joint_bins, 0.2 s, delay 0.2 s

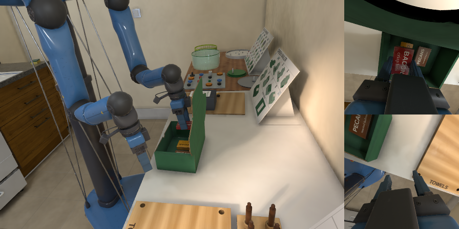R joints 23 -5 120 5 -106 -63, 401 -333 922, 18 2 -98, 66 -74 10, 60. L joints -39 15 95 -7 -104 43, 459 -55 918, 16 2 -99, 11 -99 0, 48. Torso joints 742. Base. Camera 753 -875 1426, -35 81 -47, 94 33 -11

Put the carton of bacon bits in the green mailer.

129 129 127 128 128 127 163 128 129 126 128 128 128 106 128 128 128 128
